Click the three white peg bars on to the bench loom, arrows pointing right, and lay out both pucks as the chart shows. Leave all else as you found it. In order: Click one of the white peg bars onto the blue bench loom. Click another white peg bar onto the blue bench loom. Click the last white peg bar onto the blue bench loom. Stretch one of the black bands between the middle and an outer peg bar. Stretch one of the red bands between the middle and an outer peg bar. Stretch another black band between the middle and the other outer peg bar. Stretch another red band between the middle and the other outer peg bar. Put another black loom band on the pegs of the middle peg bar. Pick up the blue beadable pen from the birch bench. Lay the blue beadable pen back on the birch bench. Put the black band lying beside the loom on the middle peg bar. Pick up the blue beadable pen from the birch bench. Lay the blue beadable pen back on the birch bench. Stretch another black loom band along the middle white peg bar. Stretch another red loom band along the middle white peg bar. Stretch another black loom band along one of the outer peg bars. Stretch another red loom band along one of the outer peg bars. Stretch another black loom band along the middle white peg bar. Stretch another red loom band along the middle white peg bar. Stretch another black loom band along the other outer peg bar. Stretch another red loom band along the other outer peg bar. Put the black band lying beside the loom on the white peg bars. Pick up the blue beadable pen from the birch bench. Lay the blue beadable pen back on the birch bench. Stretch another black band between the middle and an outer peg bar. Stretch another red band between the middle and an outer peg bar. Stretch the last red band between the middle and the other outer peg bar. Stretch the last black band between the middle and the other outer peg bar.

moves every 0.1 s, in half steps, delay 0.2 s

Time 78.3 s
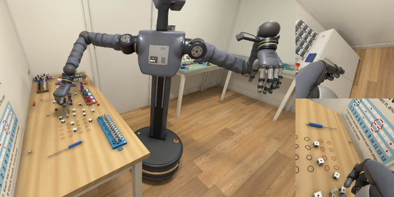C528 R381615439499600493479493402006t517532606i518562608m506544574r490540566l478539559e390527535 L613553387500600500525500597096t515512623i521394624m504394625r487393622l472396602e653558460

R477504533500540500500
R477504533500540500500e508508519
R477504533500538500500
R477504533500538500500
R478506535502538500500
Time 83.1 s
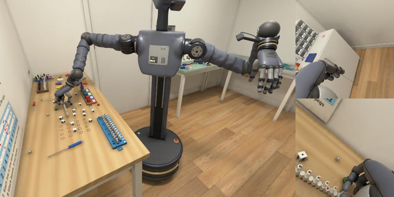C528 R365624456494600496416493446000t518536606i519554608m507545564r490542557l478542552e391530537 L614553387500600500525500597096t515512623i521394624m504394625r487393622l472396602e653558460

hold
R500490500
R502480500
R513470492
R525468483
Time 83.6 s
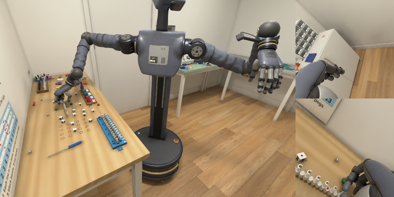C528 R366622456494600496416493446000t518536606i519554608m507545564r489542557l478542552e391530538 L613553387500600500525500597096t515512623i521394624m504394625r487393622l472396602e653558460

R545470469
R561476458
R580486447500502498500
R591496441
R596498436
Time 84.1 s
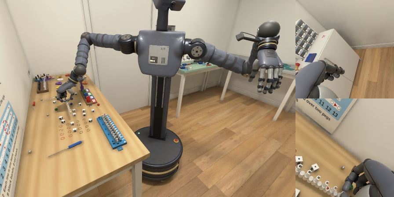C528 R379615448494600496416493446000t518536606i519554608m507545564r489542557l478542552e390531534 L614553387500600500525500597096t515512623i521394624m504394625r487393622l472396602e653558460

R596500436
R596500436500502500500e484534399
R594500436
R594496436
R596500438
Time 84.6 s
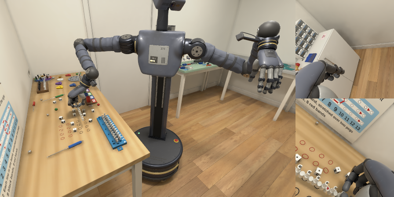C528 R404615431494600495415493447000t518536606i519554608m507545564r489542557l478542552e386541509 L613553387500600500525500597096t515512623i521394624m504394625r487393622l472396602e653557460

R596500436500500498500
R594500436e530532385
R594498438498502500500e540530385
R592498438498502500500e549526389
R585500444e550524405
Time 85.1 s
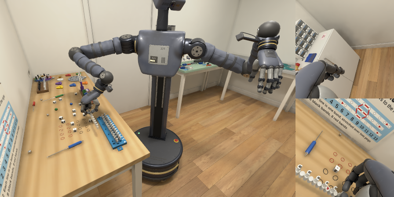C528 R427615416495600495415493447000t518536606i519554608m507545564r489542557l478542552e390549485 L613553387500600500525500597096t515512623i521394624m504394625r487393622l472396602e653558460

R571498453e547518424
R551498466e535514449
R533498478e524508467
R515500491e512506486
R504500497e503500495
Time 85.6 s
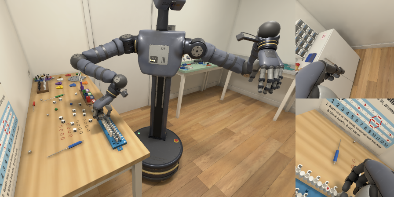C528 R447615403495600495415493448000t518536606i519554608m507545564r489542557l478542552e403555461 L614553387500600500525500597096t515512623i521394624m504394625r487393622l472396602e653558460

R500500500
hold
hold
R500502500500500498500
R500504500
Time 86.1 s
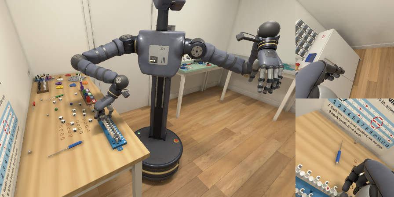C528 R447615403495600495415493448000t518536606i519554608m507545564r489542557l478542552e404555460 L614553387500600500525500597096t515512623i521394624m504394625r487393622l472396602e653558460

R500508502499502496500
R500514502501502496500
R498520500
R500524500
R500520500
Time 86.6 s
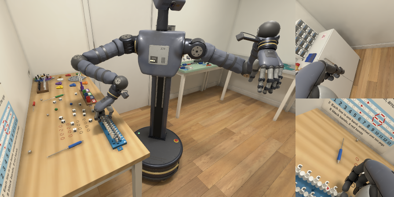C528 R447618403498600495414496449000t518536606i519554608m507545564r489542557l478542552e403556461 L614553387500600500525500597096t515512623i521394624m504394625r487393622l472396602e653558460

R500514500
hold
hold
hold
hold
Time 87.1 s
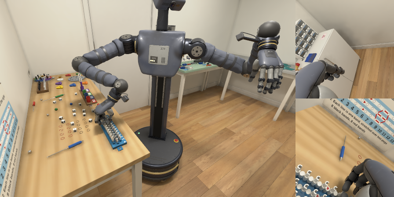C528 R447621403498600495414496449000t518536606i519554608m507545564r489542557l478542552e404558461 L614553387500600500525500597096t515512623i521394624m504394625r487393622l472396602e653558460

R498502500
R498504500
R498506500
R500508500
R500510500
R500510500
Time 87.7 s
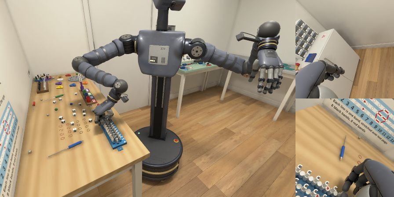C528 R447622403498600495414496449000t518536606i519554608m507545564r489542557l478542552e404558461 L614553387500600500525500597096t515512623i521394624m504394625r487393622l472396602e653558460

R500506500
hold
hold
R500500500t501503499i500497498
Rt500501499i500499499
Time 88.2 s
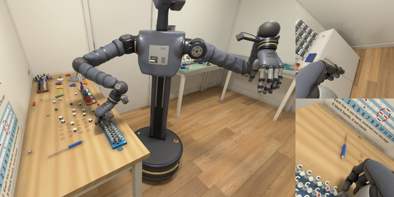C528 R447624403498600495414496449000t517536606i519554608m507545564r489542557l478542552e404559461 L614553387500600500525500597096t515512623i521394624m504394625r487393622l472396602e653558460

Rt500499500i500501500
Rt500498500i500502500
R502494502502500498500t500496500i500504500
R503490504505500495500i499506500m500500502r500500501l500499501
R507490505510500486500t500499500m500499505r501498503l500498504
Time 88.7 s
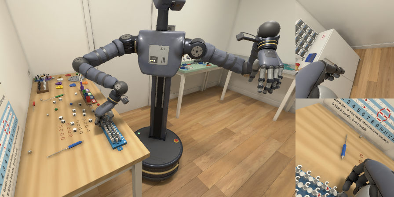C528 R447624403498600495414496449000t517535606i519555608m507544564r489542557l478542552e404559461 L614553387500600500525500597096t515512623i521394624m504394625r487393622l472396602e653558460

R513494506516500479500m500499507r500499506l500499503
R513500506517500481500m500500506l501499505e494490503
R509506504512500486500m500500504r500500504l501499504
R505514503506500491500
R501520504m500500502r500500502
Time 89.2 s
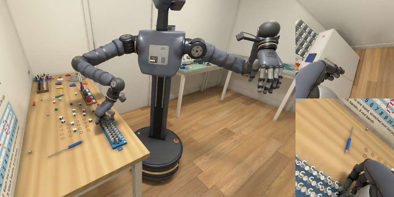C528 R451622404512599507415514449004t517533606i518561608m507544572r490540564l478539558e403557462 L614553387500600500525500597096t515512623i521394624m504394625r487393622l472396602e653557460

R501524504l500500501
R503530504r500500501
R505534503i499503504
R507540505i498505506
R507540505i498506508
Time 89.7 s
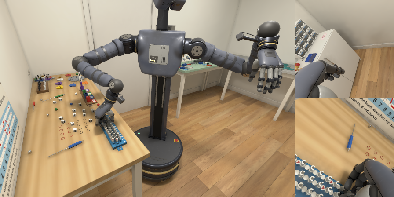C528 R450625404513599506415515450002t517533606i519557602m507543574r490540566l478539559e403558463 L614553388500600500525500597096t515512623i521394624m504394625r487393622l472396602e653558460

R509540506i497508511
R509540506i497509512
Ri497511514
Ri496512515
R512540508i496513515
R512540508i496514514
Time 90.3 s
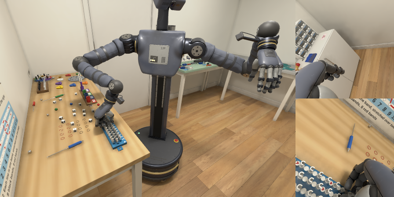C528 R449625404513599505414514450001t517533606i520555601m507544574r490540566l478539559e403559463 L614553388500600500525500597096t515512623i521394624m504394625r487393622l472396602e653558460

R512532508i496515513
R512522508t500503500i498508510
R510504508t500502499i498505505
R505488507506500499500t501504498i500501502m500500497r500500497l501500497e499488494
R491478506503506504500t500503498i500498500
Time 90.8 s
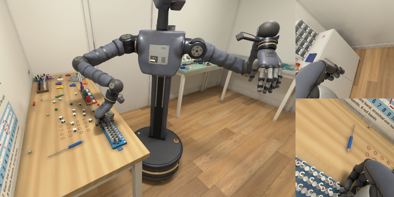C528 R450624404513599506415514450001t517534606i519558605m507544574r490540566l478539559e403558463 L614553388500600500525500597096t515512623i521394624m504394625r487393622l472396602e653558460

R472472505499516508500t500503499m500500497r500500497 L498498500
R454480504496526511500i500498500m500500497r500500497l501501498
R444492504495532515500t500499502i500500502m500500503r500500503l500500503
R440502503495534517500t500499501i500500501l500500503
R442510503495534517500t500497502i500501501r500500504
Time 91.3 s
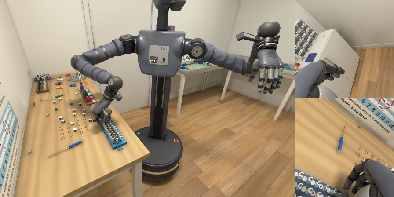C528 R443619405508600504408509462000t518538604i519557607m507544570r490540562l479540556e401556464 L614553387500600500525500597096t515512623i521394624m504394625r487393622l472396602e653557460

R447528501495530515500t500499501l500500501
R456544502496526513500e509516496 L502500502
R466546502498520511500
R478538500499514506500
R490522500
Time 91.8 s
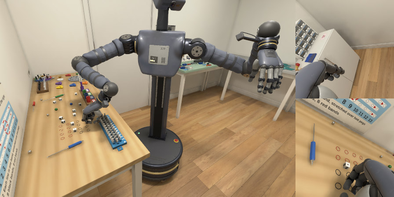C528 R430624406496600500401496487000t518536606i519558608m507544574r490540566l479539559e402559464 L613553387500600500525500597096t515512623i521394624m504394625r487393622l472396602e653557460

hold
hold
R498504500
R498510500
R496518501
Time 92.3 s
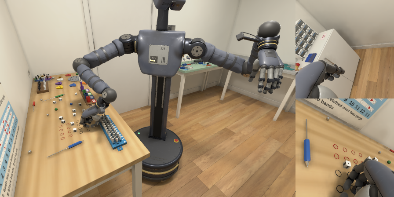C528 R427629405493600499400493493000t518536606i519558608m507544574r490540566l479539559e403561464 L614553387500600500525500597096t515512623i521394624m504394625r487393622l472396602e653557460

R496520501
R498516500
R500514500
R500510500
R500508500
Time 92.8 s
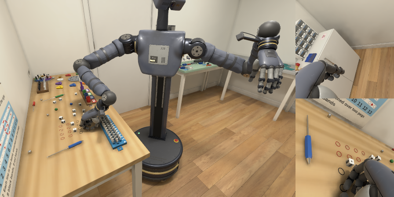C528 R426634406493600500400493493000t518536606i519558608m507544574r490540566l479539559e404563464 L614553387500600500525500597096t515512623i521394624m504394625r487393622l472396602e653557460

hold
R500504500500500502500
hold
hold
R500502500t500499501
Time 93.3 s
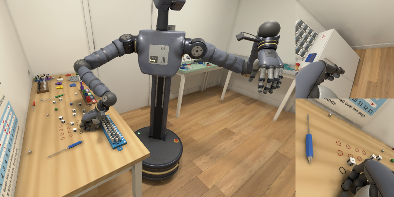C528 R426634405493600499401493493000t517537606i519558608m507544574r490540566l479539559e404563464 L614553387500600500525500597096t515512623i521394624m504394625r487393622l472396602e653557460

Rt500503501i500496500
R500500500t500504501i500495500
Ri500495500
Rt500504500i500496500
Rt500500499i500499499
Rt501502498i501496498m500500499r500500498l500500499
Rt501503497i501495497m500500497r500500497l501500497
hold
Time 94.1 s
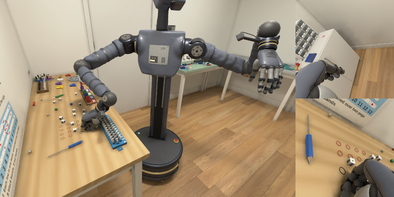C528 R426634405493600500401493493000t517540606i519553608m507544574r490540566l479539559e404563464 L614553387500600500525500597096t515512623i521394624m504394625r487393622l472396602e653557460

Rm500500497r500500497l501500497
Rm500500497r500500497
Rt500504499m500500497l500500498
Rm500500497r500500497l500500498
R500498500t500503499i500498499m500500497r500501498l500501498
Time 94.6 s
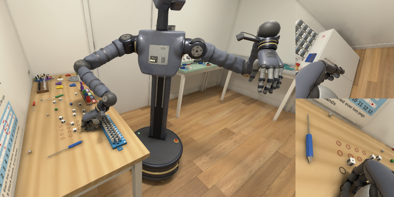C528 R426634405493600500401493493000t518541606i519551607m507544569r490540561l479539555e404563464 L614553387500600500525500597096t515512623i521394624m504394625r487393622l472396602e653557460

R500492500
R502484500r500502499l500501499
R506476497l500501500
R513466494e502484487
R523460490m499500501r499500501l500500501
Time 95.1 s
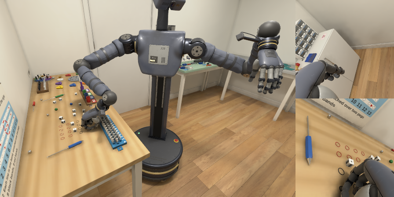C528 R427631405493600500401493493000t518541606i519552608m507544566r490542559l479541553e404562464 L614553387500600500525500597096t515512623i521394624m504394625r487393622l472396602e653557460

R536460483
R543464478
R552468474t500502499e531490456
R556474471e533476449
R550480475e532470451
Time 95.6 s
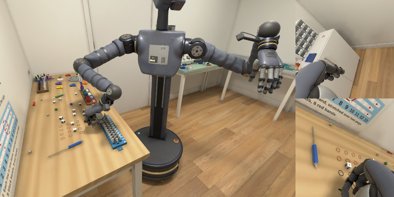C528 R436622401493600500401493493000t518541606i519552608m506544567r490541559l478541554e408559456 L614553387500600500525500597096t515512623i521394624m504394625r487393622l472396602e653557460

R536486483e524472465
R517492493e513482481
hold
R500502500
hold
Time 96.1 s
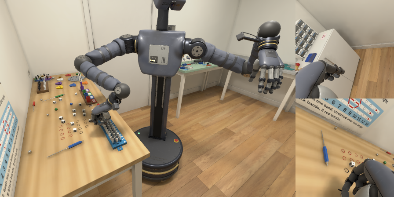C528 R444618397492600500401492493000t518541606i519552608m506544567r490541559l478541554e414554448 L614553387500600500525500597096t515512623i521394624m504394625r487393622l472396602e653557460

R504500497500500498500
R517498491499500496500e510490488
R534496484501500494500e524482473
R556494471500502490500e538490465
R571494465499502486500e545500465
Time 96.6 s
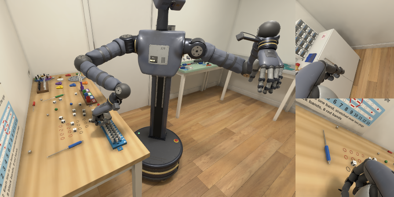C528 R447618395494600499400494493000t518541606i519552608m506544567r490541559l478541554e415553447 L613553387500600500525500597096t515512623i521394624m504394625r487393622l472396602e653557460

R565500468500500488500
R549510477500500490500
R526520487501500494500
R511524496
R506522501
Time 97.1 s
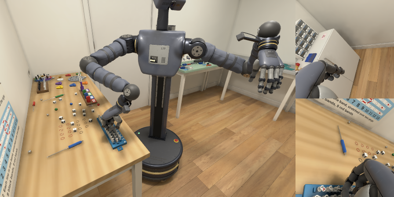C528 R463619388504600500400504494000t518541606i519552608m506544567r490541559l478541554e426554439 L614553387500600500525500597096t515512623i521394624m504394625r487393622l472396602e653557460

R508516501
R510510500
R510504500
R510502500506500501500
R510500498514498501500e520492486
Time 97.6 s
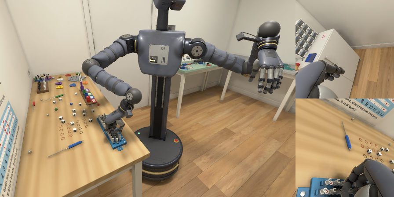C528 R465623388504600500400504494000t518541606i519552608m506544567r490541559l478541554e428556439 L614553387500600500525500597096t515512623i521394624m504394625r487393622l472396602e653557460

R508500497527498501500e532476476
R505500493535498502500e544478472
R504498491539498501500
R505500493539498501500e558490473
R507500495533498504500e560484475
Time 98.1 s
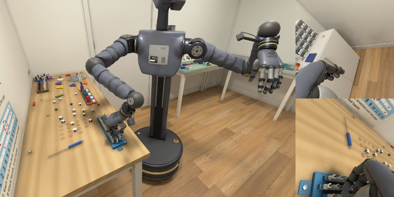C528 R467623388503597525400505493000t518541606i519552608m506544567r490541559l478541554e437553433 L614553387500600500525500597096t515512623i521394624m504394625r487393622l472396602e653557460

R511500496525498506500e559492479
R518500499515500505500
R521500502505500507500
R516500507
R508500511498500502500e500492498
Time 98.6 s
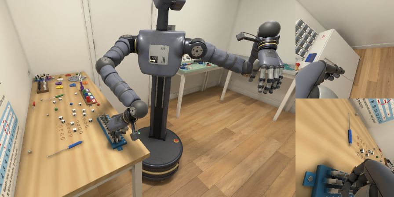C528 R470623388498590544400501494000t518541606i519552608m506544567r490541559l478541554e451552429 L614553387500600500525500597096t515512623i521394624m504394625r487393622l472396602e653557460

R502500510m500500501e494486499
R499500508e497488496
R499500506
hold
hold
